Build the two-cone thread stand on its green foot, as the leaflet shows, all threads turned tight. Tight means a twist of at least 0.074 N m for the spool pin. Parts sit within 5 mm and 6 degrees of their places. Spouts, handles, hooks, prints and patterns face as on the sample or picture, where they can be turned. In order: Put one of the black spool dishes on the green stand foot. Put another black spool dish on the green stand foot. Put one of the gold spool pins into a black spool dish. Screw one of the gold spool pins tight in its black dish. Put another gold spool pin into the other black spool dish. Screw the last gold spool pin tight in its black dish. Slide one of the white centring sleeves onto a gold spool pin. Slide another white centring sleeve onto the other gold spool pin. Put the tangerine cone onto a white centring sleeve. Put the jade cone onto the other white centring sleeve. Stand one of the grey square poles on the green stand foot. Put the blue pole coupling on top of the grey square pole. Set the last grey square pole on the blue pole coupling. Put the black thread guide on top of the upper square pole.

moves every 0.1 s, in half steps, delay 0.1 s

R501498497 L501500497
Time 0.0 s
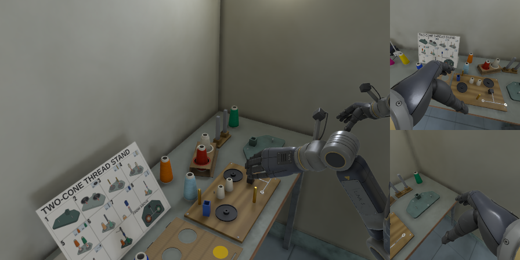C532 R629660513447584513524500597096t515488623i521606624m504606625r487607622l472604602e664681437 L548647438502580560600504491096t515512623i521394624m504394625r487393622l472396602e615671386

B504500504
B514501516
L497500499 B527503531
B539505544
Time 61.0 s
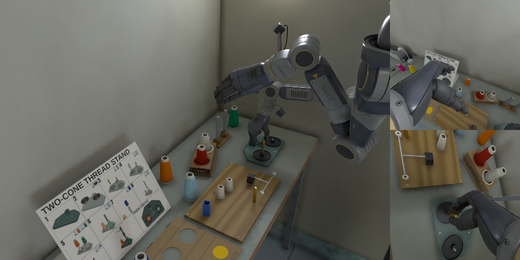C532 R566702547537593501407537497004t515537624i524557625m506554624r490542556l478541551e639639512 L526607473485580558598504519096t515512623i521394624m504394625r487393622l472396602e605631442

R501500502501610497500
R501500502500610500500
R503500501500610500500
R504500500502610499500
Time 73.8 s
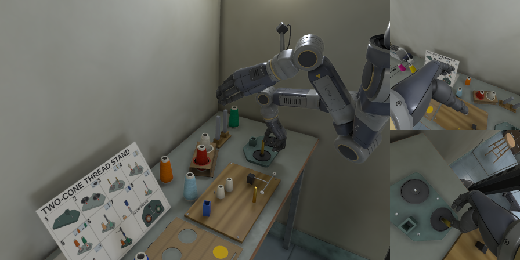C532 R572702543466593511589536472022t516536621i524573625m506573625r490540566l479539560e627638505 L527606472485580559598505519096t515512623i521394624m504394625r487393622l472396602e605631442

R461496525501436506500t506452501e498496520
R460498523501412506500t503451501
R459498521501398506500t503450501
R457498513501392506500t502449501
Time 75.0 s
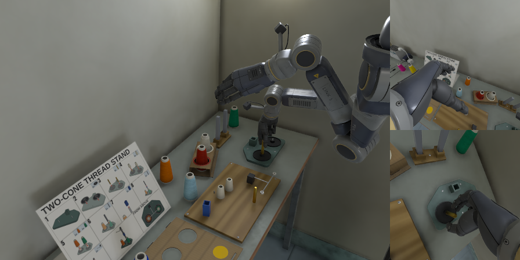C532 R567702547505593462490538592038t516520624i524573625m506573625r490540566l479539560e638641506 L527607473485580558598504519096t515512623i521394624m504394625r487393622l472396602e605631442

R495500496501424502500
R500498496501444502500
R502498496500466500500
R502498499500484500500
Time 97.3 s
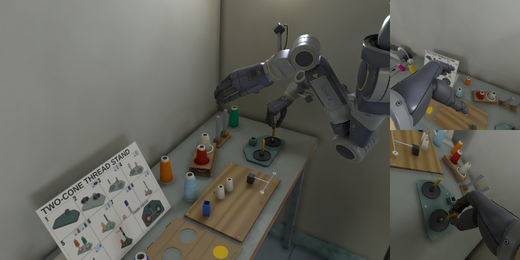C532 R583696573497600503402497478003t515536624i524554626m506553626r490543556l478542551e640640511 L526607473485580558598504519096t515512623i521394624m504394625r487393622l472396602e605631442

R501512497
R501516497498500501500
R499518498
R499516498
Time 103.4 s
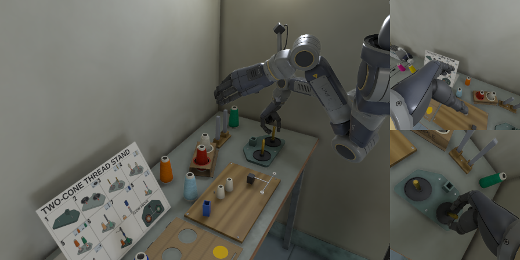C532 R583702573536592488412538529026t515526624i524568625m506567626r490540566l479539559e635639513 L526607473485580558598504519096t515512623i521394624m504394625r487393622l472396602e605631442

R502498492501390502500
R502498492501390502500
R504498491500390500500
R505498493500390500500
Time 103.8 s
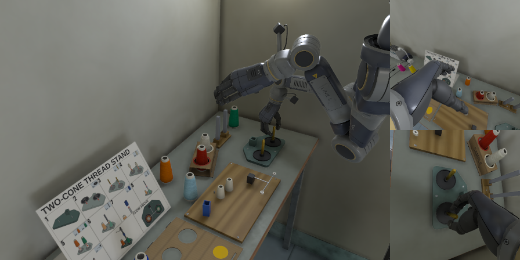C532 R583702572533593519419538455026t515526624i524568625m506567626r490540566l479539559e634636519 L526607473485580558598504519096t515512623i521394624m504394625r487393622l472396602e605631442

R506498494500390500500
R507500496500390500500
R507500496500390500500
R508498498500392500500
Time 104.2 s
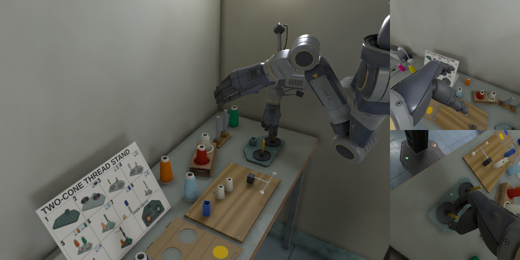C532 R583702572509593537479538410026t515526624i524568625m506567626r490540566l479539559e633634524 L526607473485580558598504519096t515512623i521394624m504394625r487393622l472396602e605631442

R508498498500398500500
R504498500500410500500
R503498501500430500500
R503498501500452500500
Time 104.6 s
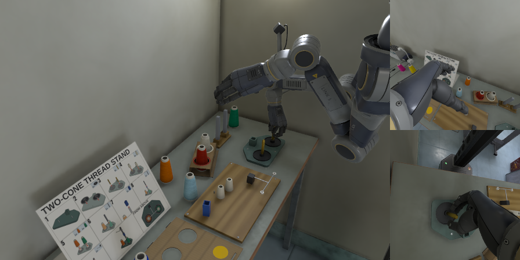C532 R583702572482593533544538418026t515526624i524568625m506567626r490540566l479539559e633632527 L526607473485580558598504519096t515512623i521394624m504394625r487393622l472396602e605631442

R502498499500474500500
hold
hold
Rt500503500i500497500m500496500
Rt500505500i500496500m500494500
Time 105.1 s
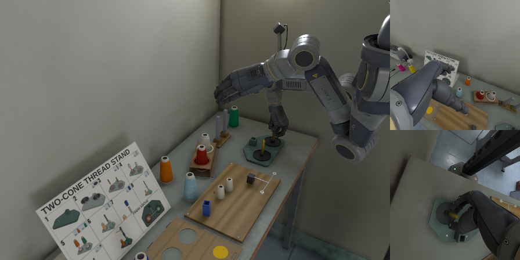C532 R583702572477593530557538427026t515526624i524568625m506567626r490540566l479539559e634632527 L526607473485580558598504519096t515512623i521394624m504394625r487393622l472396602e605631442

Rt500505500i500496500m500494500
Rt500504500i500496500m500494499
Rt500504500i500496500m500494499
Rt500504500i500495500m500495500
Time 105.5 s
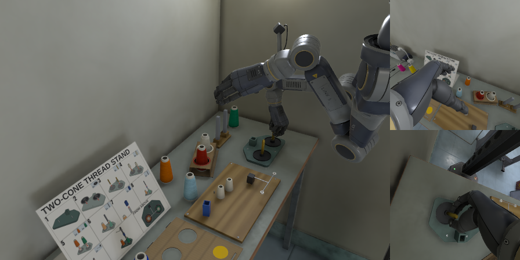C532 R583702572477593530557538427015t515531624i524563625m506560625r490540566l479539559e634632527 L526607473485580558598504519096t515512623i521394624m504394625r487393622l472396602e605631442

Rt500504500i500495500m500496500
Rt500504500i500495500m500501500
R502498499t500499500
Rt501507498i499497499m500495498r500500499
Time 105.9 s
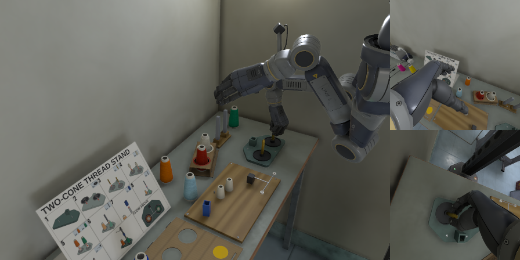C532 R583702572477593530557538427008t515534625i524558626m506557626r490540566l479539559e634632527 L526607473485580558598504519096t515512623i521394624m504394625r487393622l472396602e605631442

Rt502513495i498495497m499492497r500500497l500500497
Rt501512496i499496498
R502498499500504500500t501513496i499495498r500500497
R501498497500524500500t501514495i499493498m500493497r500500497l501501498
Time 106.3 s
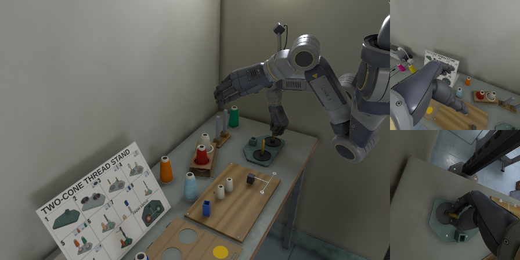C532 R583702572477593530557537427006t515536624i523557625m506556625r490540564l479539557e634632527 L526607473485580558598504519096t515512623i521394624m504394625r487393622l472396602e605631442

R498498497501552502500r500500497l501501498
R497498495501580502500t502516495i498492497m500493497r500500497l501501498
R495498496500600500500t501513496i498493497m500494497r500500497l500500498
R495498496500608500500t501514495i498492497m500493497l500500498
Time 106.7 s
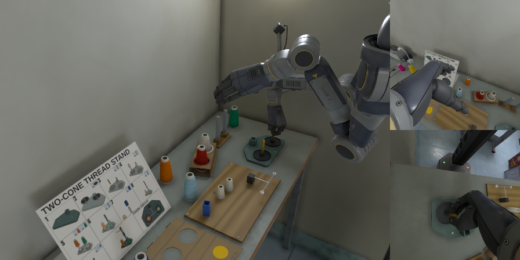C532 R583702572489593536527538411005t515536624i524557625m506555625r490540561l479540555e633632527 L526607473485580558598504519096t515512623i521394624m504394625r487393622l472396602e605631442

R495498499500610500500t501516494i498491497m500492496r500501497l500500498
R495498499502610499500t501514495i499492497m500494497l500501498
R496498500502610499500t501513495
R497498499502610499500t501514495r500501499
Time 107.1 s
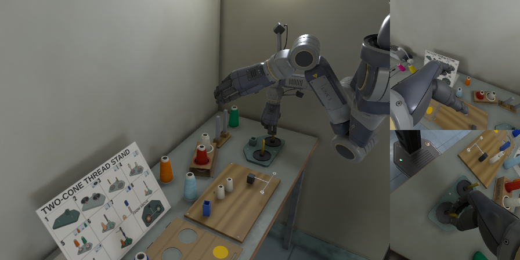C532 R583702573519593532453537420005t515537624i524557625m506555625r490540557l479541552e632634524 L526607473485580558598504519096t515512623i521394624m504394625r487393622l472396602e605631442

R498498501502610499500t501516494i498492497m500493496r500502499
R498498501500608500500t501519493i498491497m500492496
R499498503502608499500m499491496
R501498502502610499500m499491496r499501499
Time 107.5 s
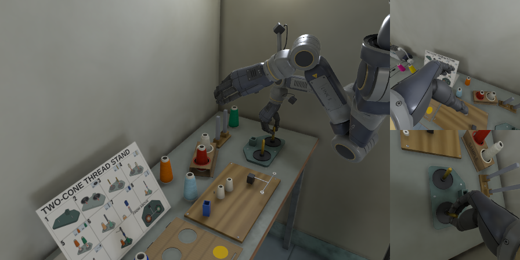C532 R583702573537593508409537480004t515536624i524557625m506555625r490542556l478541551e634637518 L526607473485580558598504519096t515512623i521394624m504394625r487393622l472396602e605631442

R501498502502610499500i497490496
R502498503502610499500t502517493i498492497
R504498502500610500500t502519493
R504498502500610500500
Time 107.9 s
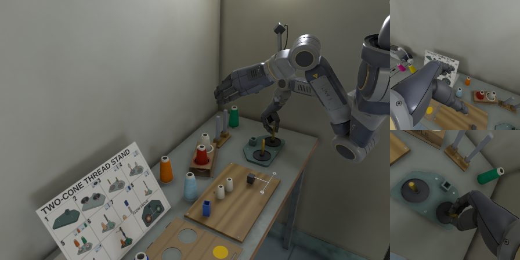C532 R583702573531593478424538553003t515537624i524557625m505554625r490543556l478541551e635639511 L526607473485580558598504519096t515512623i521394624m504394625r487393622l472396602e605631442

R505498501499610498500
R505498501499610498500i497491497
R506498499499610498500
R506498499500610500500
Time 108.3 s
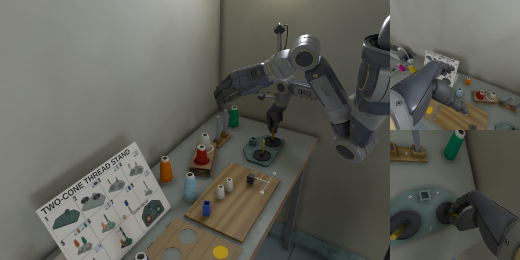C532 R583702573505593462488538592003t515537624i524557625m505554625r490543556l478541551e635640507 L526607473485580558598504519096t515512623i521394624m504394625r487393622l472396602e605631442

R506498499499610498500
R507498496499610498500e477492513
R506498494499612498500
R506498494500612500500
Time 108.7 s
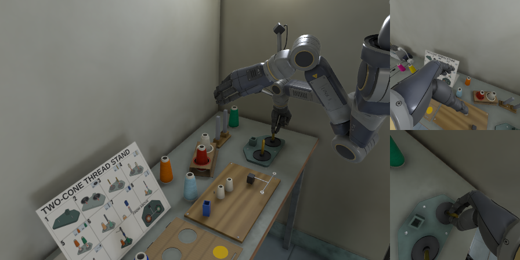C532 R583702573476593471559538571003t515537624i523557625m505554625r490543556l478541551e631639508 L526607473485580558598504519096t515512623i521394624m504394625r487393622l472396602e605631442

R505498493498610501500
R503498494498610501500
R502498492498610501500
R500498493498602501500
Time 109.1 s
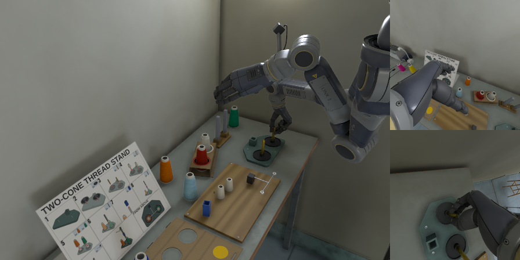C532 R583702573462593499592538504003t515537624i523557625m505554625r490543556l478541551e624636510 L526607473485580558598504519096t515512623i521394624m504394625r487393622l472396602e605631442

R500498493498590501500
R501498495498570501500
R501498495498550501500
R502498496498526501500
